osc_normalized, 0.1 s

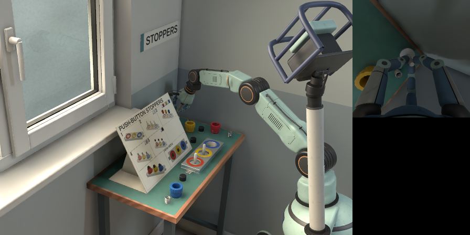R 726 -234 81, 46 -8 -88, 28 -93 24, 9, tips 0 -13 146, 11 6 146, -10 6 146. Base. Camera -207 1464 997, 43 -78 -44, -86 -50 5

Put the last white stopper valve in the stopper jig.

[-0.090, 0.043, 0.075, 0.000, -0.008, 0.000, 1.00, 0.000, 0.000, 0.000, 0.000, 0.000, 0.000, 0.000, 0.000, 0.000, 0.000, 0.000, 0.000]
